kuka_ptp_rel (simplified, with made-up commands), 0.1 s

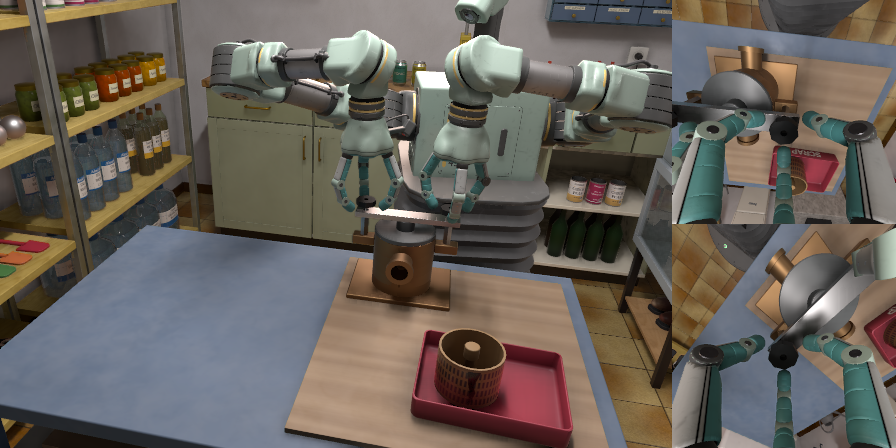R joints 122 54 -96 119 -103 117 -158, 387 -246 1058, 1 4 -100, 100 9 1, 49, tips 0 -33 146, 28 16 146, -28 16 147. L joints 110 0 -82 89 -109 117 169, 406 -99 1060, -1 -4 -100, -46 89 -3, 49, tips 0 32 147, 28 -16 146, -28 -17 146. Torso joints 296. Base. Camera 1276 -262 1446, -90 -4 -44, -5 100 3

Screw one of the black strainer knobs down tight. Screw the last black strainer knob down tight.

R: PTP_REL {A1 -0.01, A2 0.00, A3 0.11, A4 -0.02, A5 -0.07, A6 0.14, A7 1.29}
R: GRIP(26.8)
R: SET_thumb({thumb_x 0.0, thumb_y 2.8, thumb_z -0.3})
R: SET_index({index_x -2.5, index_y -1.3, index_z -0.3})
R: SET_middle({middle_x 2.7, middle_y -1.0, middle_z 0.1})
L: PTP_REL {A1 0.06, A2 -0.07, A3 -0.13, A4 -0.17, A5 0.17, A6 -0.15, A7 -1.39}
L: GRIP(25.9)
L: SET_thumb({thumb_x 0.0, thumb_y -3.0, thumb_z 0.0})
L: SET_index({index_x -2.1, index_y 1.4, index_z 0.0})
L: SET_middle({middle_x 2.2, middle_y 1.4, middle_z 0.0})
